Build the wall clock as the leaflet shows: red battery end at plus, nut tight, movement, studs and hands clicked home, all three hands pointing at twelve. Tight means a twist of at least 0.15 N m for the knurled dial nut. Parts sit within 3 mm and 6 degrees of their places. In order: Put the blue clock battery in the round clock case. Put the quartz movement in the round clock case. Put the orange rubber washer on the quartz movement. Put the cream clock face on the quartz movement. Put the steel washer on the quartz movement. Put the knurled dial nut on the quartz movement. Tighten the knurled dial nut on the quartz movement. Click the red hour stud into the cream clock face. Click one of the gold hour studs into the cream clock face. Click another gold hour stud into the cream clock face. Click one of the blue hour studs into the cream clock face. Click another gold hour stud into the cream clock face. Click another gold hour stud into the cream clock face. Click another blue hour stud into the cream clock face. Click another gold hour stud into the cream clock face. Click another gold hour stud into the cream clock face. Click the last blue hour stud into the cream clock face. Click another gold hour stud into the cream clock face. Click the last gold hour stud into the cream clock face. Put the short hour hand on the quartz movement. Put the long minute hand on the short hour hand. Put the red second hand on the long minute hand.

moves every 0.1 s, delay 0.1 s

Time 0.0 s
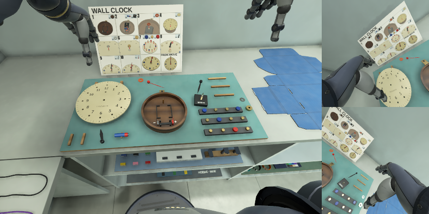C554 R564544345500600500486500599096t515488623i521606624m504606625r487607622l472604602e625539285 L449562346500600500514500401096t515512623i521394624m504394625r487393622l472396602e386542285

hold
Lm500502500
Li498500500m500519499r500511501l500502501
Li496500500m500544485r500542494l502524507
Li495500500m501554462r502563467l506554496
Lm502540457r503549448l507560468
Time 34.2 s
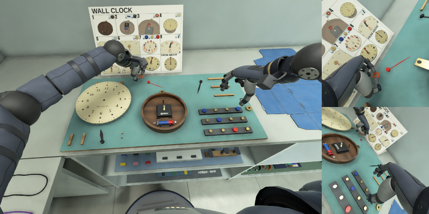C554 R562596332500600500452500588064t515507624i524586626m506586625r490540566l479539560e636554259 L476619381500600500458500409008t518470607i518438608m507456567r490460560l479461554e412574299

L526481454
L531491447t500494497m500500497l500499498e493499497
L531494445e497499499
L530495447m500499498r499499499l500499499
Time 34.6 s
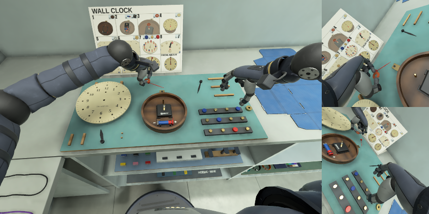C554 R562596332500600500452500588064t515507624i524586626m506586625r490540566l479539560e636554259 L487611362500600501458501409007t518470607i518438608m507456564r491459557l479460552e407572298

L529496450
L526497456
L522498462r500498499l500499500
L517500470
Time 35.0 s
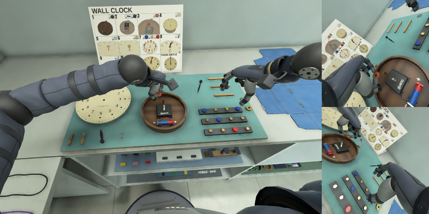C554 R562596332500600500452500588064t515507624i524586626m506586625r490540566l479539560e636554259 L498609342500600501458501409008t518470607i518438608m507455563r490458556l478459551e409573299

L513501478
L507502488
Le501498501
L500501499
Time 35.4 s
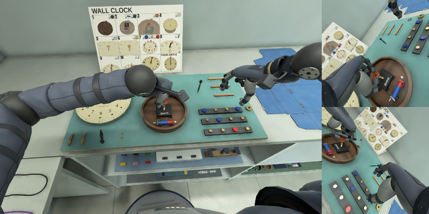C554 R562596332500600500452500588064t515507624i524586626m506586625r490540566l479539560e636554259 L503610334500600501458500409008t518470607i518438608m507455563r490457556l478458551e413575300

hold
hold
hold
L500504500
L500510501
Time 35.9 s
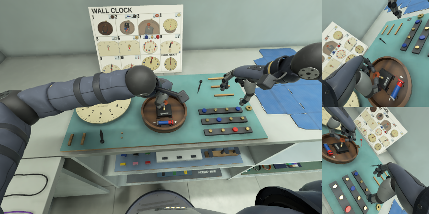C554 R562596332500600500452500588064t515507624i524586626m506586625r490540566l479539560e636554259 L503610334500600500458500409008t518470607i518438608m507455563r490457556l478458551e413574300

L500517501
L500520500
L500520500
L500516500
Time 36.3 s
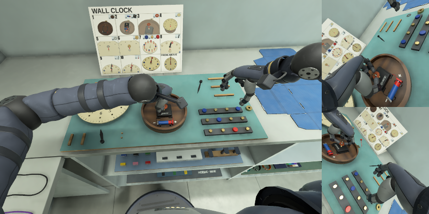C554 R562596332500600500452500588064t515507624i524586626m506586625r490540566l479539560e636554259 L503617334500600500458500409003t518467605i519442606m507455563r490457556l478458551e413578299

L500510500t500496499i500503500
hold
hold
Li501503499
Lt501497499
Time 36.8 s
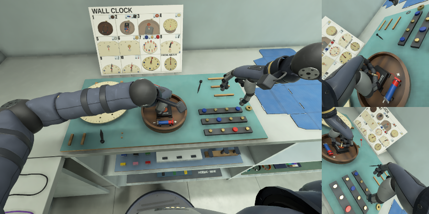C553 R562596332500600500452500588064t515507624i524586626m506586625r490540566l479539560e636554259 L503620334500600501458500409000t518464604i519445605m507455563r490457556l478458551e413580298

Rt501498500i499503500m500495499 Lt501495499i501505499
Rt500492501i496509501m499479490
Rt500486500i494515500m499465472
Rt500485499i493515498m500466461
Rt500489498m501481463
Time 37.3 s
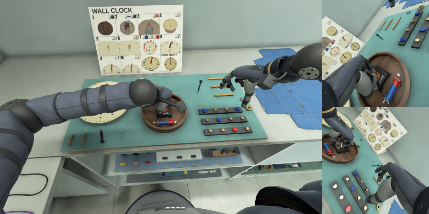C553 R562596332500600500452500588067t515496625i519600626m505555604r490540566l479539560e636554259 L503620334500600501458501409000t518464605i520446606m507455563r490457556l478458551e412580298

hold
hold
Rm500500497
hold
Rt500512501i499493501 Lt500497499i500503499
